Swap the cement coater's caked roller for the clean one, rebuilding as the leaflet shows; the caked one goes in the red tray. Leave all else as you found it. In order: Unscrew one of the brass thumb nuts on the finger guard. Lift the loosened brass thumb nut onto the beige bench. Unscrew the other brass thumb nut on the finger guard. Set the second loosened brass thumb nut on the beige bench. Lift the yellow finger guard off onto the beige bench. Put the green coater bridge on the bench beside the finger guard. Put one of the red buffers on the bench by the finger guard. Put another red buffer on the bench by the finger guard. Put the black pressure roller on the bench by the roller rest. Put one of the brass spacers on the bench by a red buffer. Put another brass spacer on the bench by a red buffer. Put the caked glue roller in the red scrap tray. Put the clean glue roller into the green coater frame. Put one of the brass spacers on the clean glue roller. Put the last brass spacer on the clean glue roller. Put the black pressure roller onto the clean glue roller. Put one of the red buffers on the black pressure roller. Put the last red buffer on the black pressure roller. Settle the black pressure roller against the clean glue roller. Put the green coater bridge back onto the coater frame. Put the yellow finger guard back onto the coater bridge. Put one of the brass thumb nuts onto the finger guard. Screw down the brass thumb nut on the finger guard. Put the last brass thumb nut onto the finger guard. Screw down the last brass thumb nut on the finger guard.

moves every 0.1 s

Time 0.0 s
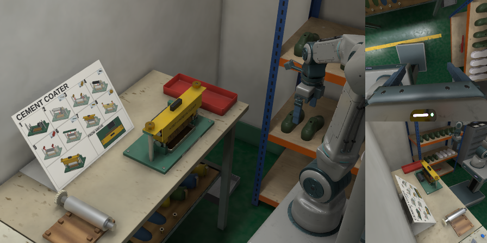C538 R598740571500600500563500578110e605642492

hold
B504500501
B516500502
B531500504
B545500507
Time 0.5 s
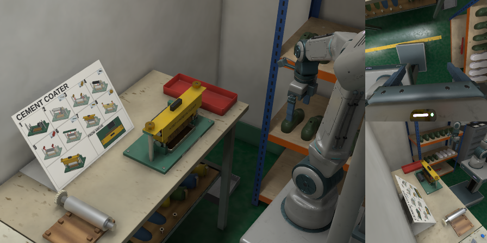C538 R590740576500600500563500578110e600642495

B555500509
B560501509
B559501509
B552500507
B542500505
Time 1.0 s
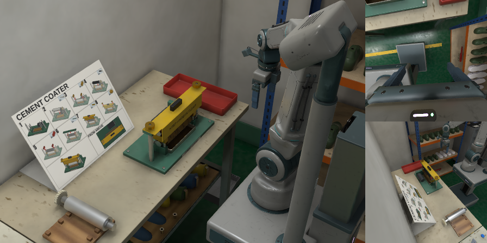C538 R564740594500600500560500580110e577642513

B529500504
B514500503
hold
hold
hold
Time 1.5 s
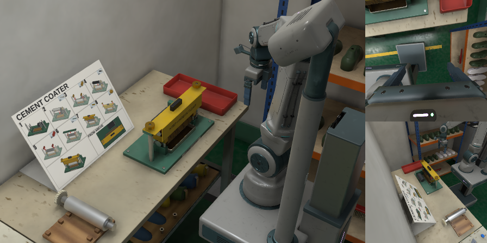C538 R560739596500600500560500580110e570642518

hold
hold
hold
hold
R494499503500506500500
R488497505500513500500
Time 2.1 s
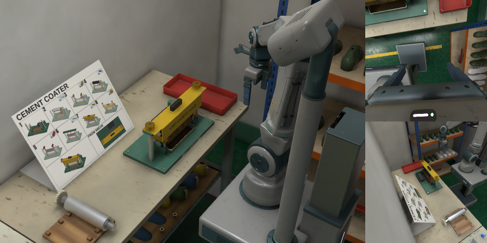C538 R560740597500600500560500580110e570642518

R481496509500521500500
R476495511500527500500
R473494512500530500500
R472494512500530500460
R472494513500531500460
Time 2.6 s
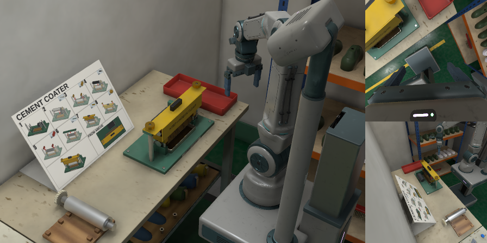C538 R547737603500600500591500541104e563642524

R472494513500531500460
R471494513500531500473
R472494512500531500500
R472494513500531501500
R472494513500531501500
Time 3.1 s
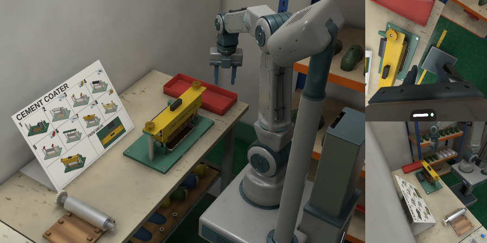C538 R533734609501600500600499491046e554643531

R472494512500531500500
R472495512500531500500
R472495513500531500500
R472495513500530500500
R475497512500527500500
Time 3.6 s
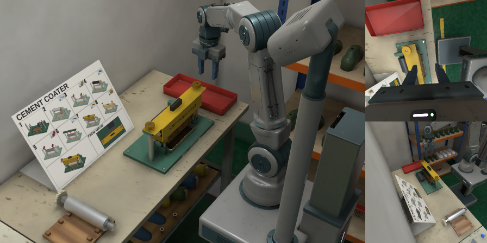C538 R517730617500600500576499435046e545645538

R479499509500524500500
R485503507501517500500
R490506504501511501500
R495504502500505501500
R499501501500502500500
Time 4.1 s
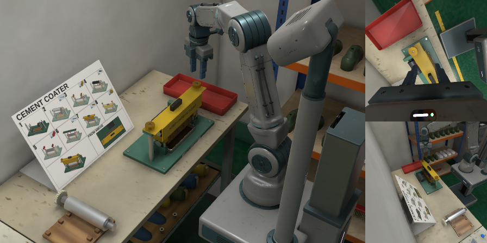C538 R510732620500600500555500416046e539647541

hold
hold
hold
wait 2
R500503503500506500500
R500507508500513500500
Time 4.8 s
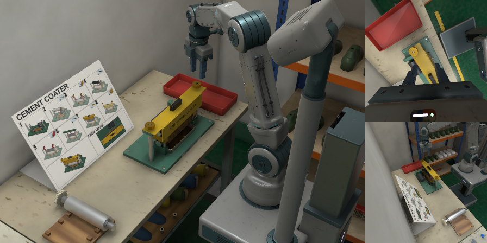C538 R510732621500600500552500414046e538647541

R499511513500520500500
R499513515500526500500
R500514517500529500500
R500514518500529500500
R500513516500527500500
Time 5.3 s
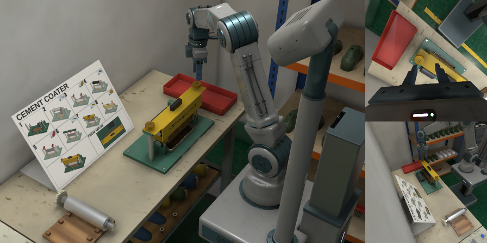C538 R510739629500600500509500400046e531651548

R499511514500523500500e484510510
R500508510500517500500e487508507
R499506507500511500500
R500503504500506500500
hold
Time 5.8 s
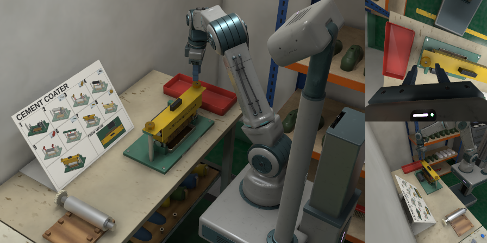C538 R510743634500600499481499402046e525655552

hold
hold
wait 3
R501507499501500500500
R501515499
R501521499501500500500
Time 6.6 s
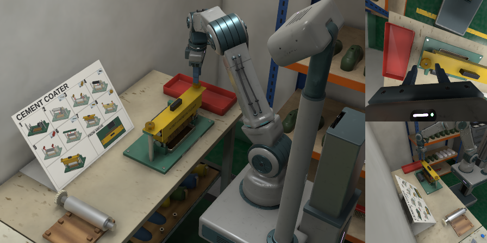C538 R510746634500600500480500402046e525655552

R501522500
R500518500
R500513500
hold
R500502500
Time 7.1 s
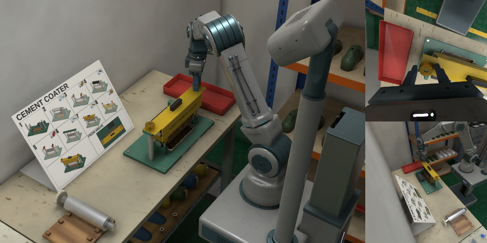C538 R510754634500600501480501402046e523657554

hold
R500500500500500501478
hold
R500499500500500500500
hold
R500499500500500500493
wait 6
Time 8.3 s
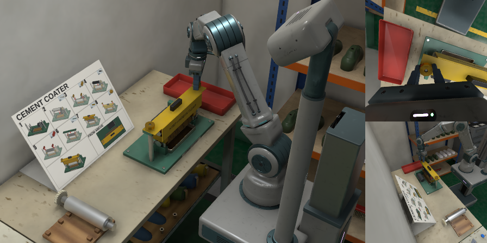C538 R510754634499600501480501402031e523657554

R500498500500475500500
R500498500500450500500
R500498500501439500500
R500498499501439500500
R500498499501439500500
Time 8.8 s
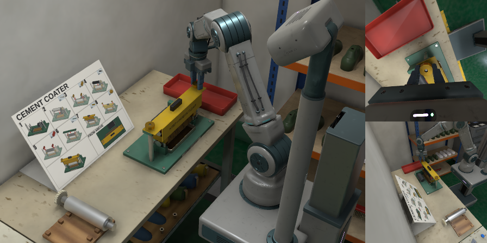C538 R510754634500600500565500424031e529656557

R500498499501438500500
R500498499501438500500
R500497499501438500500
R501497499502439500500
R501497499502439500500
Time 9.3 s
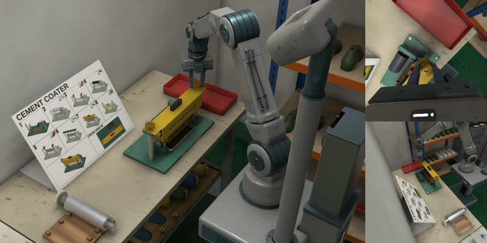C538 R510754634500600500599500515031e535655559

R501497499501438500500
R501497499501438500500
R501497499501439500500
R501497499501439500500
R501497499501438500500
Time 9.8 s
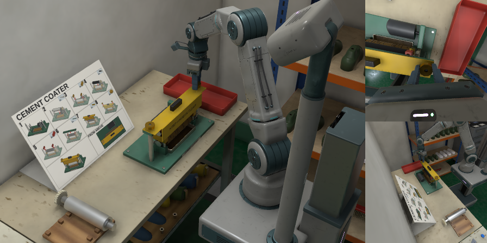C538 R510754634500600500519500598031e541654561

R501497499501438500500
R501497499501438500500
R501497500501439500500
R501497500501439500500
R501497500501438500500
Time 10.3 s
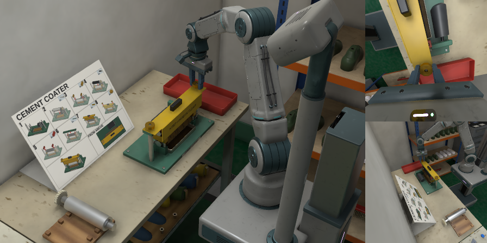C538 R510754633500600500420500560031e546654564

R501496500501438500500
R501496500501443500500
R501496501501463500500
hold
hold
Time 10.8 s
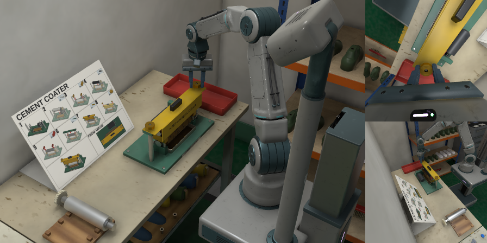C538 R510754633500600500400500497031e550655566

hold
R500500500500500500500
hold
hold
hold
R500500500500500500500
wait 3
R500498500501507501510
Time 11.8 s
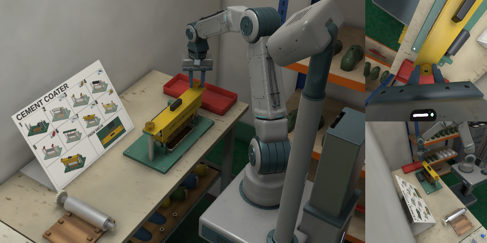C538 R510754633500600500400500498031e550655566

R501497501501516501500
R501497500500534501500
R500499500500551500500
R499500500500560500500
R500500500500561500500
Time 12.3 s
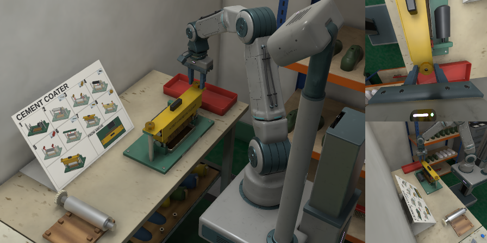C538 R510753634500600501421499561041e547654563

R501500500499562501500
R500500500499562501500
R499500500500561500500
R500500499500561500500
R500500500500562500500
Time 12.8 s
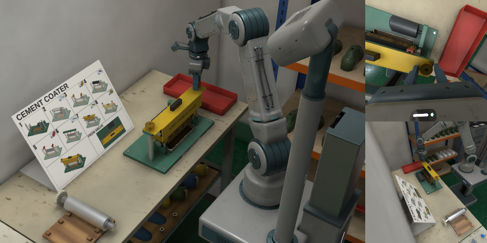C538 R510753633500600501532499595041e541654561

R500500500499562501500
R500500500499561501500
R500500500499561500500
R500500500500562500500
R500500500500562500500
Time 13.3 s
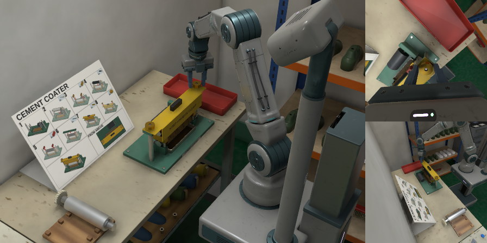C538 R510753634500600501599500512041e536654559

R501500499500561500500
R500501500499561501500
R500501500499562501500
R500500500500562500500
R500500500500561500500
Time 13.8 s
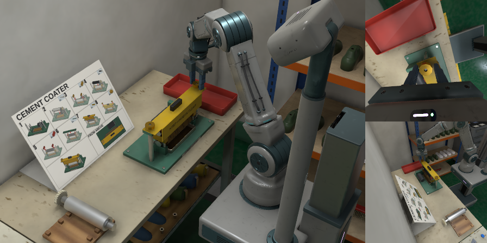C538 R510753634500600501563501423041e529655556

R500500500500561500500
R500500500499562500500
R500500500499562500500
R500500500500561500500
R500501500500557500500
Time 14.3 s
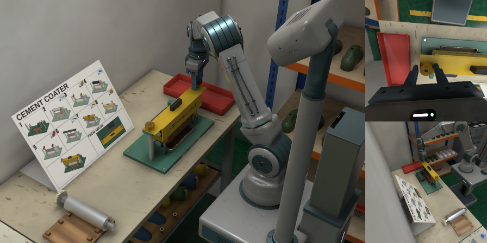C538 R510753634500600501449501414041e522657554

R500500500500537500500
R500500500500513500484
R501500500500496500500
R501500500500485500500
R500500500500466500500
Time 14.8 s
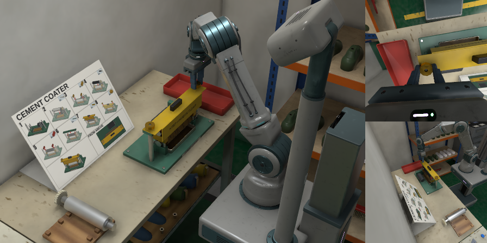C538 R510753634500600501443501418031e520658553

R500500500501448500500
R500499500501440500492
R500499500501439500500
R500499499501438500500
R500499499501438500500
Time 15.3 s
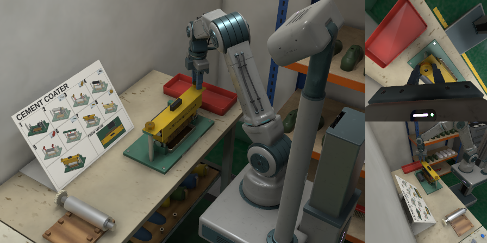C538 R510753634500600500536500407031e527656556

R500499499501438500500
R500499499501438500500
R500499499501439500500
R500499499501439500500
R500499499501438500500
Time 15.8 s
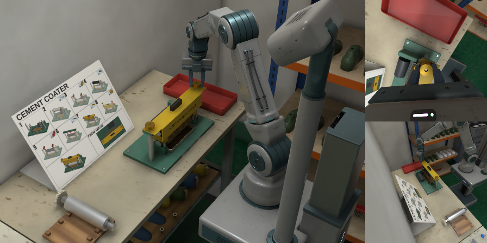C538 R510753634500600501600500503031e534654558

R501499499501438500500
R501498499501438500500
R501498499501438500500
R501498499501439500500
R501498499501439500500
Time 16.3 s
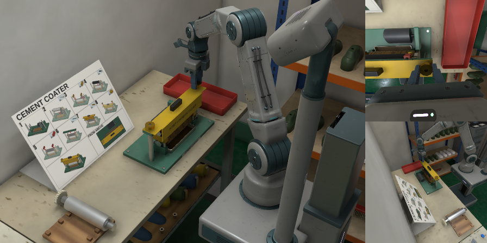C538 R510753634500600500550500586031e540654561

R501498499501438500500
R501498499501438500500
R501498499501438500500
R501498500501439500500
R501498500501439500500
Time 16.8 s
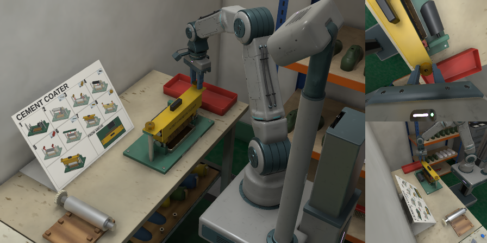C538 R510753633500600500435500576031e545654563

R501498500501438500500
R501498500501438500500
R501498500501442500500
R501498500501463500500
hold
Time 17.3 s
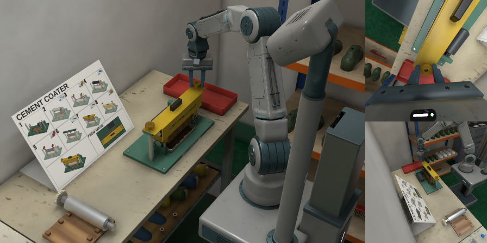C538 R510753633500600500400500498031e550655566

R500498500501498501500
hold
hold
R501498500501506501510
R501498500501516501500
R500498500501534501500
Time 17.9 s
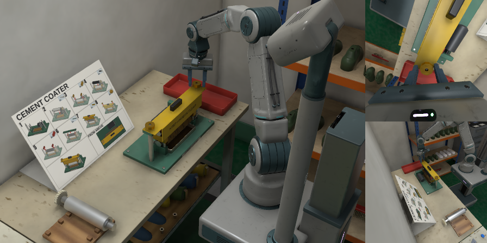C538 R510753633500600501401499513041e550654565

R499500500500551500500
R499501500499560500500
R500500500500562501500
R501500500500562501500
R500500500500561500500
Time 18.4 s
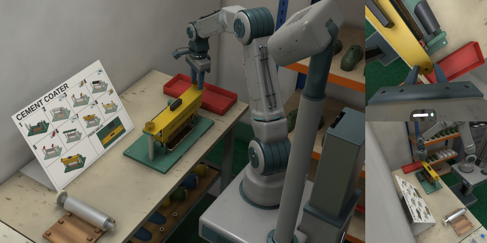C538 R510753633499600501466499594041e545654562

R500500500499561500500
R500500500499561500500
R500500500500562501500
R500500500500562500500
R500500500499562500500
